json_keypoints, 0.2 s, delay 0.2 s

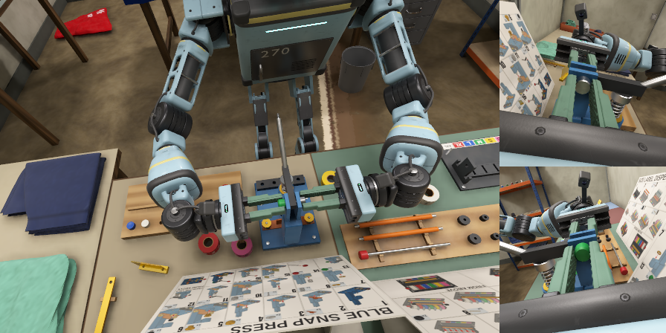R 647 -135 213, -1 100 4, 100 1 0, 18. L 647 -74 214, -1 -100 -2, -100 1 -1, 18. Base. Camera 874 -173 734, -54 -2 -84, 11 99 -9
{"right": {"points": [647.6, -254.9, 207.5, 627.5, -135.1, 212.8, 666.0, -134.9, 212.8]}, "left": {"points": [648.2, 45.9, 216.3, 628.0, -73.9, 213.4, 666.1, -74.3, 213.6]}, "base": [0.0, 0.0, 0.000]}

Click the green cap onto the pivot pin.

{"right": {"points": [647.7, -255.0, 207.5, 620.5, -135.3, 212.9, 673.0, -134.9, 212.8]}, "left": {"points": [648.0, 46.7, 216.2, 619.8, -73.0, 213.6, 673.9, -73.5, 213.5]}, "base": [-0.2, 0.1, 0.000]}
